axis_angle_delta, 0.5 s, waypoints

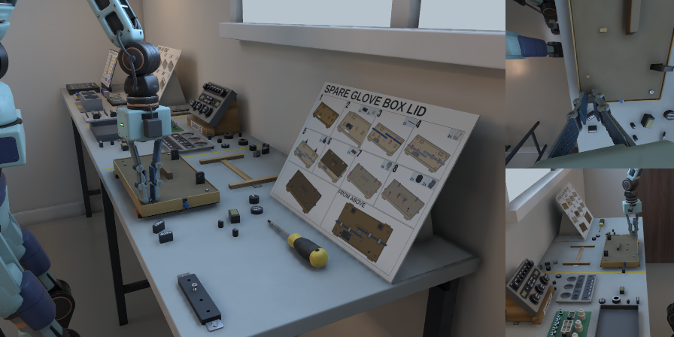R 331 -268 58, -4 -5 -100, 98 19 -5, 13. Base. Camera 143 -1171 422, 41 85 -33, 90 -44 -1

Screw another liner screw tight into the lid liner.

position: 0.0 0.0 -0.1; rotation: 0.04 0.04 1.00 15.4
base: 0.0 0.0 0.0
